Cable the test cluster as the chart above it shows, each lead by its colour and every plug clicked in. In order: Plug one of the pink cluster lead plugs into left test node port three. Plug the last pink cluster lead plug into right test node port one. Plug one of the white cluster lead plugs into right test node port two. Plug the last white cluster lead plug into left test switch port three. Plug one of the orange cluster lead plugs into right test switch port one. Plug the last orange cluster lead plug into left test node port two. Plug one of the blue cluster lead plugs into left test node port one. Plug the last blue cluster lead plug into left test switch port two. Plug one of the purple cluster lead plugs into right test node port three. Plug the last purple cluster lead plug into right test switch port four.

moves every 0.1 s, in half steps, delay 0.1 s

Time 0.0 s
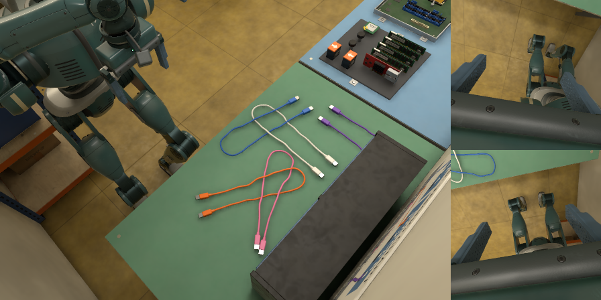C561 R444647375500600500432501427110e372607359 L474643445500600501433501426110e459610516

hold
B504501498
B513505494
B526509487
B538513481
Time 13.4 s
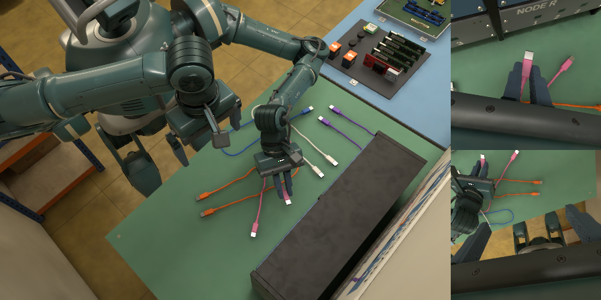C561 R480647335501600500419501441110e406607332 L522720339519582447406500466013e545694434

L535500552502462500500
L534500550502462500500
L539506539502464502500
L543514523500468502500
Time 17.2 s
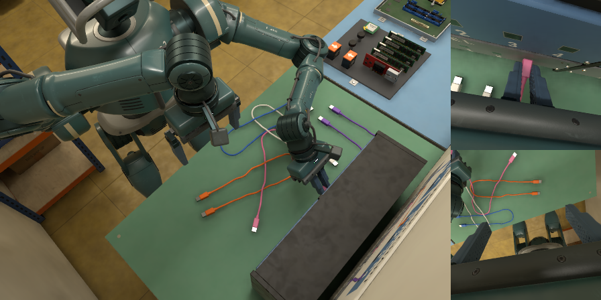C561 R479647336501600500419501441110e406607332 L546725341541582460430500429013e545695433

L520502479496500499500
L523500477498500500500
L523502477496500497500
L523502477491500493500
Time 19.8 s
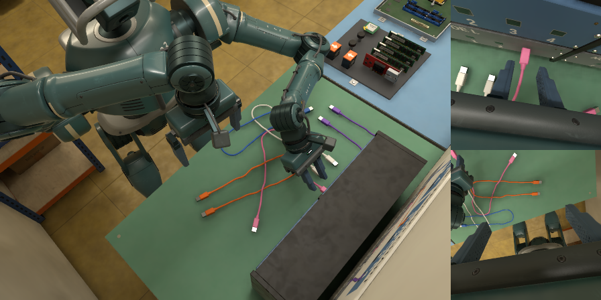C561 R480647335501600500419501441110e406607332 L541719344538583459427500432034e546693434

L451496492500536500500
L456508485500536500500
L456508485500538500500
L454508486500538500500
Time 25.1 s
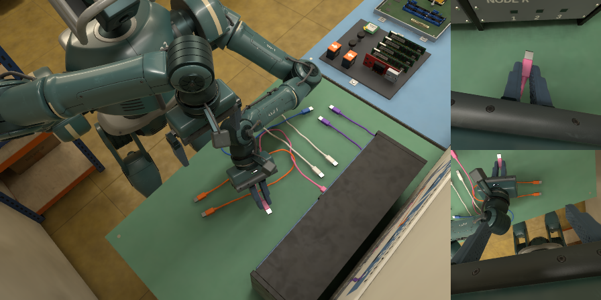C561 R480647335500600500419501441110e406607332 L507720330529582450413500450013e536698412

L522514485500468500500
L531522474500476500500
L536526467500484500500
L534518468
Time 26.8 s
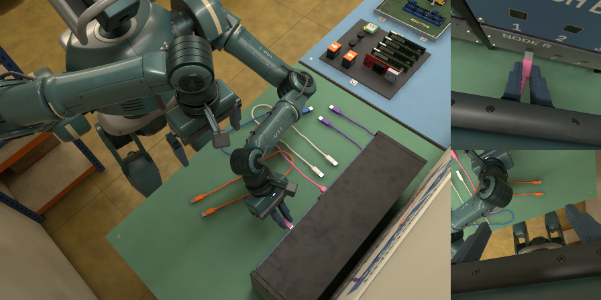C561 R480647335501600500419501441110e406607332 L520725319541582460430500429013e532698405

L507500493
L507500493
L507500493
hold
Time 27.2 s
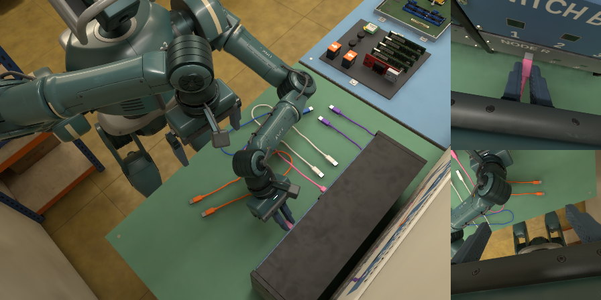C561 R480647335501600500419501441110e406607332 L521725318541582460430500429013e532698405

hold
hold
hold
L507500493498500498500
L514500486
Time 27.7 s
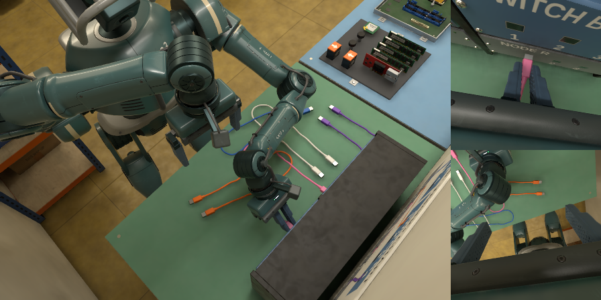C561 R480647335501600500419501441110e406607332 L521725318541582460430500429013e532697404

L518500482498500498500
L522502479496500497500
L524502479
L520500479493500495500
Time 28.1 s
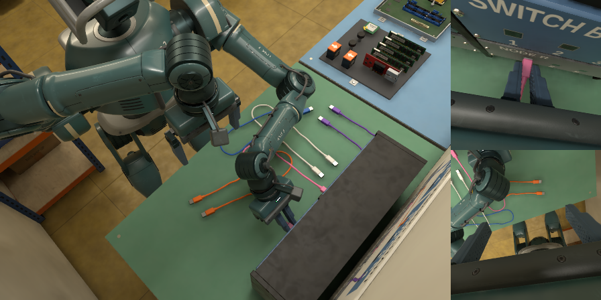C561 R479647336501600500419501441110e406607332 L522725316541582460430500429013e532697404

L522502479491500493500
L522502479489500491500
hold
hold
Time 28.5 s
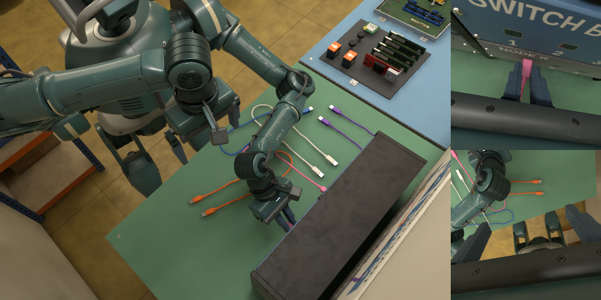C561 R479647336501600500419501441110e406607332 L522725316543580458430501429013e532698404

L514500486496500499500
L507500493498500500500
L502500498500500502500
L498500502500500502500
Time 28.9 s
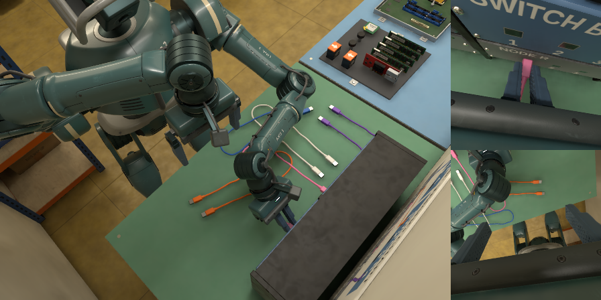C561 R480647335501600500419501441110e406607332 L522725316543580458430500429013e532698404

hold
L498500502
hold
hold
L496500502502500502521
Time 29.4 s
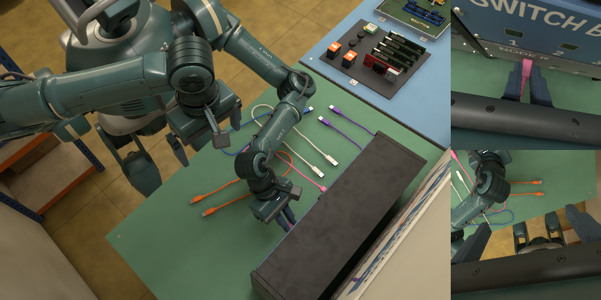C561 R480647335501600500419501441110e406607332 L522725316542580458430500429013e532698405

hold
hold
hold
hold
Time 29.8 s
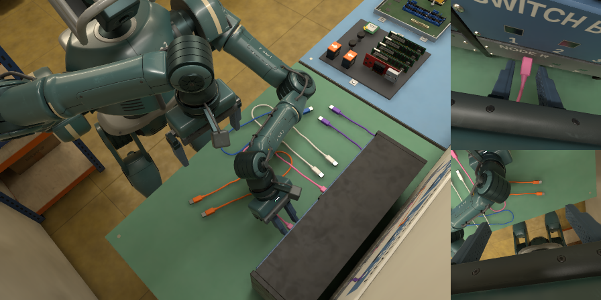C561 R480647335501600500419501441110e406607332 L522725317542581459430500429034e532698405

hold
L495490507
L486476516
L480462535
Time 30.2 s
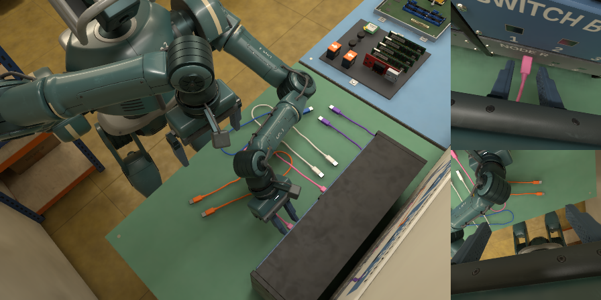C561 R480647335501600500419501441110e406607332 L521724318542581459430500429034e532698405

L479454559e521488524
L494462579500502500500e532488544
L513480591502504500500
L528496595502504500500
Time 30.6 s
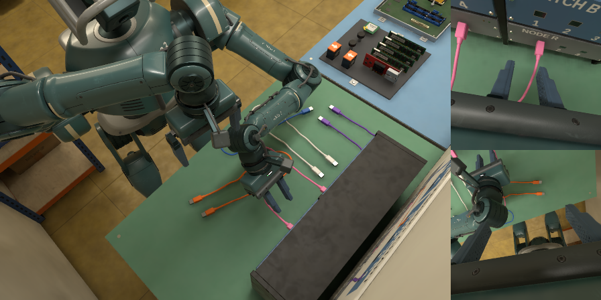C561 R480647335501600500419501441110e406607332 L519715333541581458429500430034e538696414

L534502597502504502500
L536502596502504502500
L536502596502504502500
L536504594502504500500
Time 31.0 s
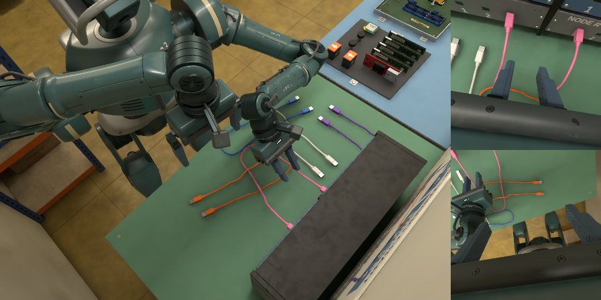C561 R480647335501600500419501441110e406607332 L527715354539581457427500432034e545695436

L536504592502504500500
L536512580500504502500
L537526558
L532534530502502500500
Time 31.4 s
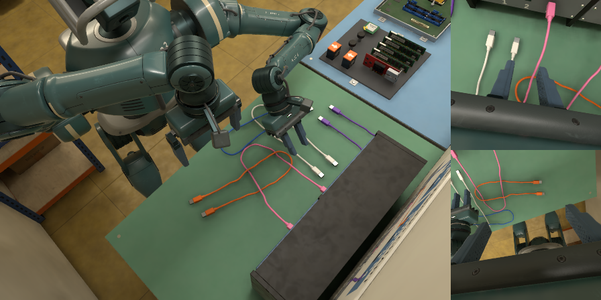C561 R480647335501600500419501441110e406607332 L534718371538582456425499434034e546689460

L523532503502502500500e497492523
L511522493e500498504
hold
hold
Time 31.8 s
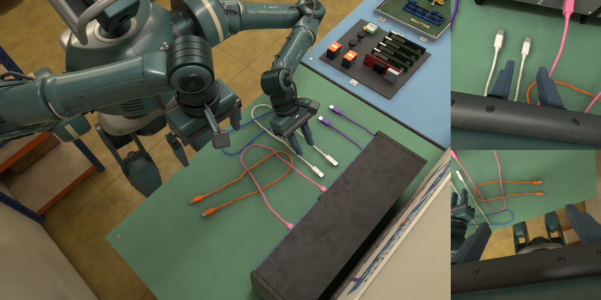C561 R480647335501600500419501441110e406607332 L537723371537582457424500435034e546688463

L500500500
hold
L505508495
L513518488500502500500
L516524484500504500500
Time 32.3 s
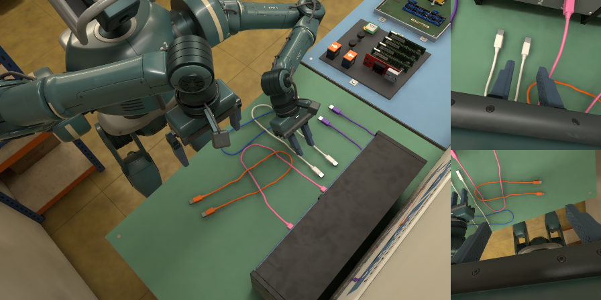C561 R480647335501600500419501441110e406607332 L538724370537582457424500435034e545689463

L514524486
L509516491
hold
L502502500
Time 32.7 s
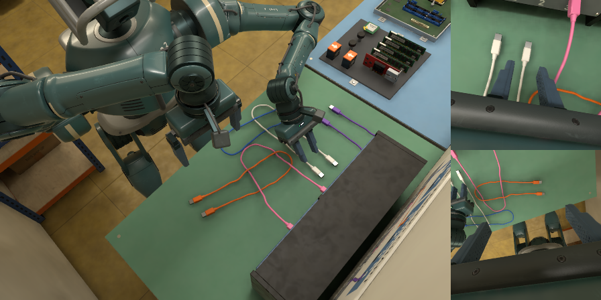C561 R480647335501600500419501441110e406607332 L541728368536582456423500436034e545690462

hold
hold
L507518491
L514536482500502500500
L517544478
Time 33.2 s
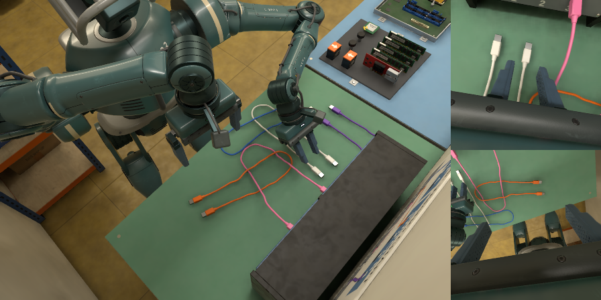C561 R480647335501600500419501441110e406607332 L541729367537582456423500436034e545691462

L517540478
L514534482
L510524487
hold
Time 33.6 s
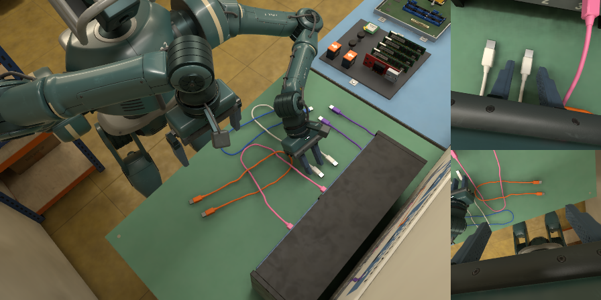C561 R480647335501600500419501441110e406607332 L545738363536582456422500437034e544695459

L504504498
hold
hold
L504504498498500500466
hold
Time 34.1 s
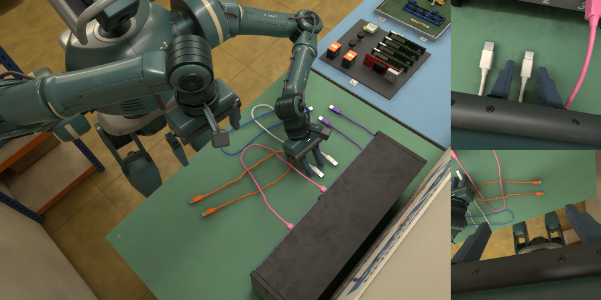C561 R480647335501600500419501441110e406607332 L545739362536582456422500437034e544695459

L502504498500500500500
hold
L500504496
hold
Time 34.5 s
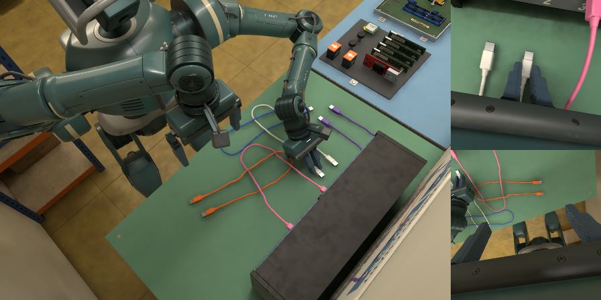C561 R480647335501600500419501441110e406607332 L546739362536582456422501437013e544695459

L493498507
L477486523
L463464539
L452438548
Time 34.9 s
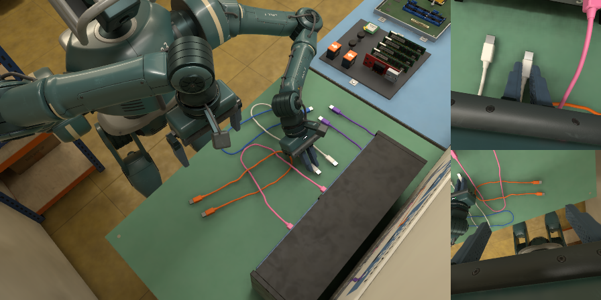C561 R480647335501600500419501441110e406607332 L541735366536582455422500437013e544693462

L448424537
L447420511500498500500
L444436473e510512418
L441466435500496500500
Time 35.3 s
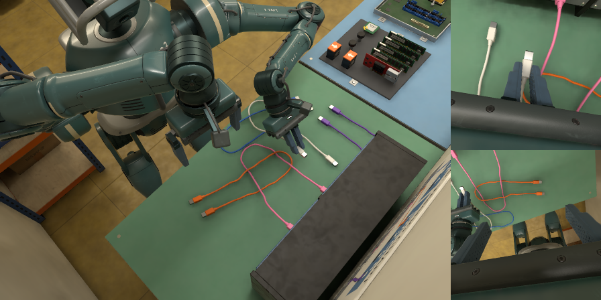C561 R480647335501600500419501441110e406607332 L530720369537582455423500436013e546691457

L439490413502494500500
L438500407500494500500
L440500407500496498500
L440502407498496498500
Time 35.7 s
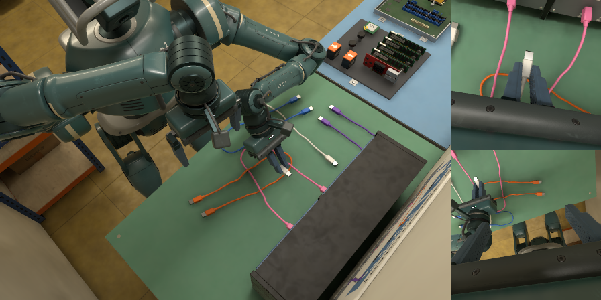C561 R480647335500600500419500441110e406607332 L517719350539582458426501433013e541700427

L440502407498496500500e456504389
L440502409498496500500
L450506409500496500500
L463512414500496500500
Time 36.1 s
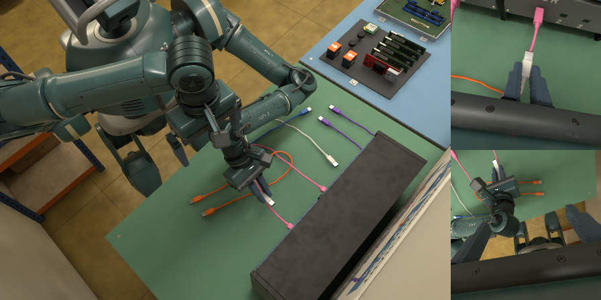C561 R480647335500600500419500441110e406608332 L506720332540582459428500431013e534700409

L489518425498496500500
L517526443
L531524458
L533514470
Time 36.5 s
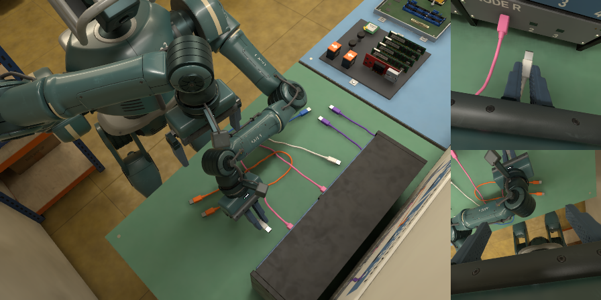C561 R480647335501600500419501441110e406608332 L506725317541582460430500429013e525700398

L522504481
L511500493
hold
hold
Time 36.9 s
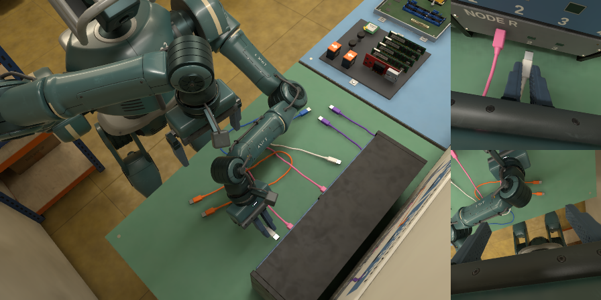C561 R480647335501600500419501441110e406608332 L509725314541582459429500429013e526700398

hold
L507500493500500502500
L512500486502500504500e503488496
L514498486
L511498489
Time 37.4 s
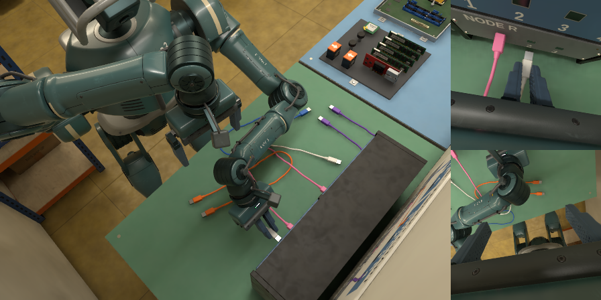C561 R480647335501600500419501441110e406608332 L510725313540582460429500429013e526699397

L507498491
L505500493
L507500495
L507500495
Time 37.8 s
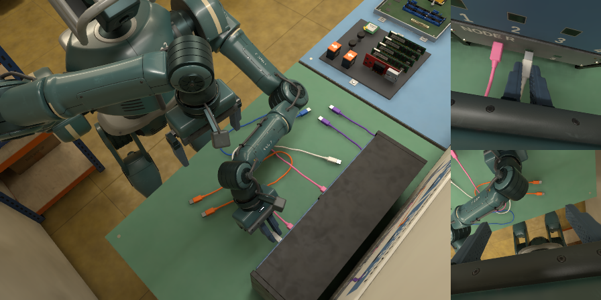C561 R480647335501600500419501441110e406608332 L512725311540583460429500429013e526697396

L507500493
L507500493
hold
hold
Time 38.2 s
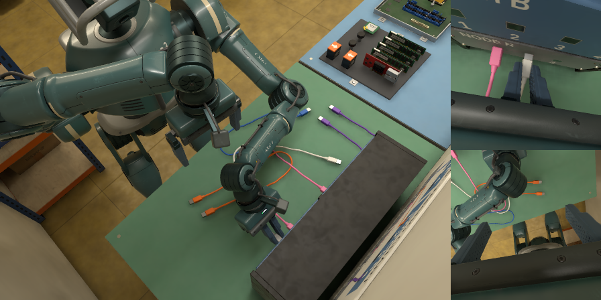C561 R480647335501600500419501441110e406608332 L513725310540583460429500429013e526697396

hold
L507500493498498498500
L512500486
L516500484496500497500
L518500484
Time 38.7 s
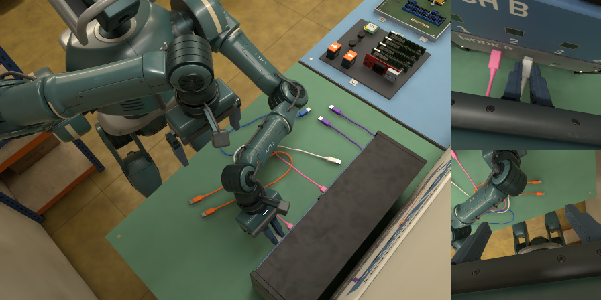C561 R480647335501600500419501441110e406608332 L514725309540583460430500429013e526697396

L518500484496500497500
L522500481
L522500481493500493500
L522502481489500491500
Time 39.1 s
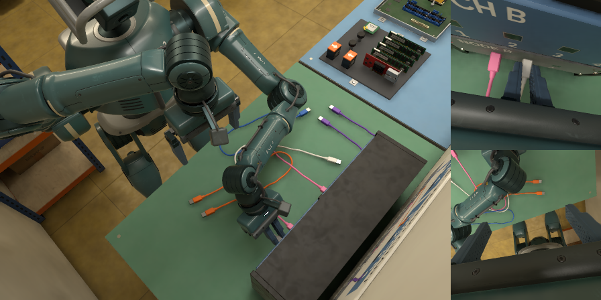C561 R479647336501600500419501441110e406608332 L515725309540582460430500429013e525697395

hold
hold
L514500486496500497500
L507500493498500498500
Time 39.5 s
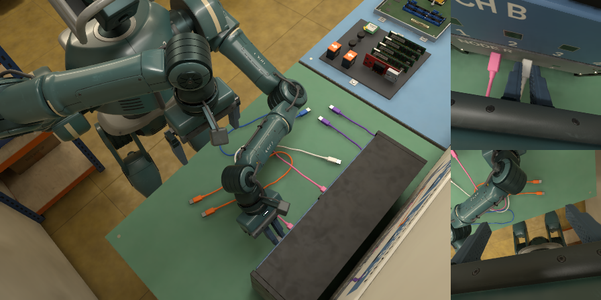C561 R479647336501600500419501441110e406608332 L515725309541581459429500429013e525697396

L502500500498500500500
L498500502498500500500
L498500502
hold
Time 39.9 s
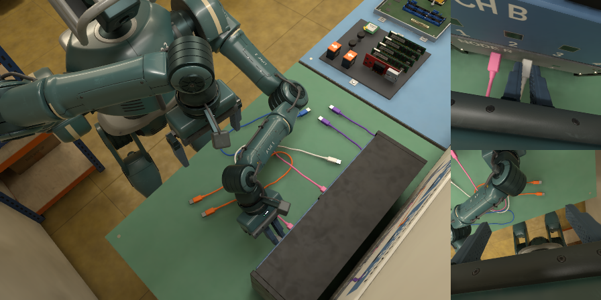C561 R480647335501600500419501441110e406608332 L515725309541581459429499429013e526698396

hold
L498500502502500500521
hold
hold
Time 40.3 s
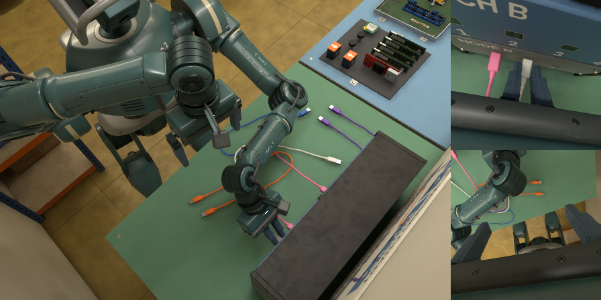C561 R480647335501600500419501441110e406608332 L514725309541581459429500429023e526698396

hold
hold
hold
L493490507
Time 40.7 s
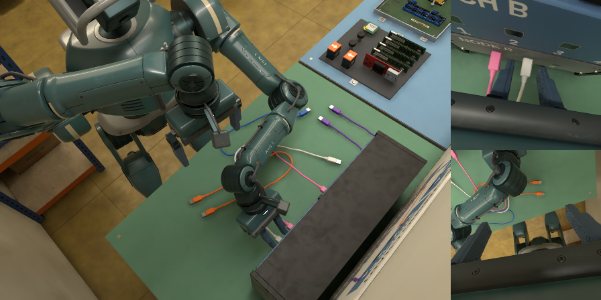C561 R480647335501600500419501441110e406608332 L514725309541582459429500429034e526698396

L484474518
L483460538500498500500
L490456566500494500500e525490523
L510468583500488500500
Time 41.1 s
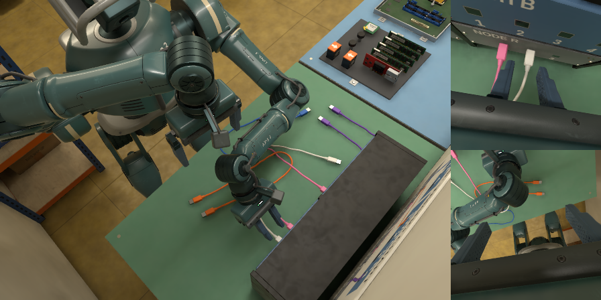C561 R480647335501600500419501441110e406608332 L511719315542581459430500428034e527697397

L537488590500486502500
L554506592502484502500
L558510592502482500500
L558510592502482500500
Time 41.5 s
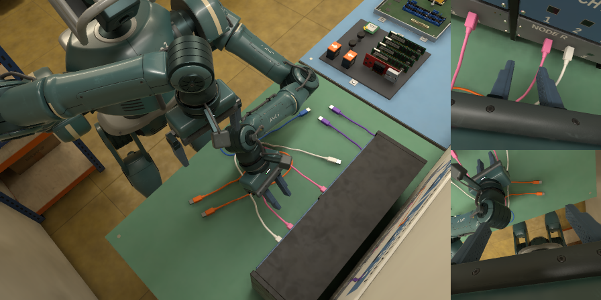C561 R480647335501600500419501441110e406607332 L519717334545582464438500422034e535698408

L560510591502484500500e535500588
L560512591500484500500e532496593
L558512592500482500500e526494596
L558512590502482502500
